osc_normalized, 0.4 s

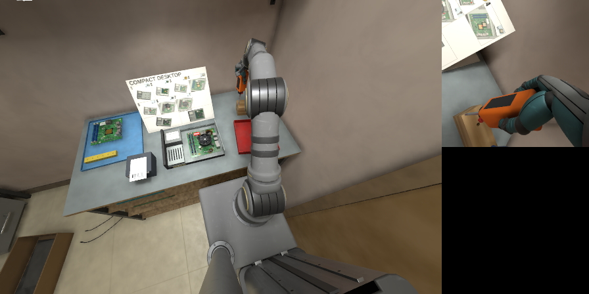R 627 -149 267, 1 -22 -98, 98 17 -3, 37, tips 13 14 104, 18 63 105, 4 63 105. Base. Camera 5 140 744, 48 -14 -86, -28 -96 0

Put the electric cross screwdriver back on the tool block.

[0.116, -0.263, -0.021, 0.012, -0.008, -0.363, 0.48, 0.000, 0.000, 0.000, 0.000, 0.000, 0.000, 0.000, 0.000, 0.000, 0.000, 0.000, 0.000]
